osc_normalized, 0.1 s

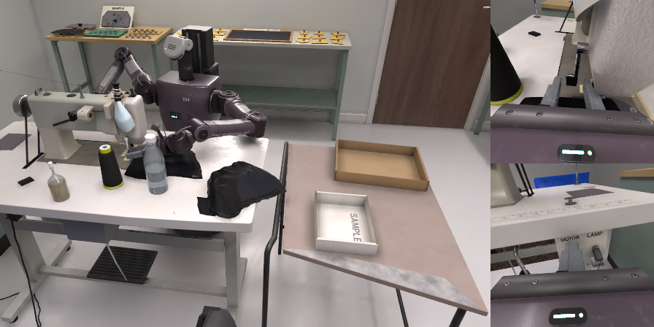R 407 -504 714, 99 1 -14, 1 -100 0, 0. L 621 45 811, 18 -94 -29, -98 -18 0, 36. Base. Camera 1618 838 1528, -80 -27 -54, -32 95 0

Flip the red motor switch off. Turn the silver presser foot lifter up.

[0.016, 0.003, -0.026, 0.000, 0.000, 0.000, 1.00, 0.005, -0.016, -0.006, 0.000, 0.000, 0.000, 0.35, 0.000, 0.000, 0.000]
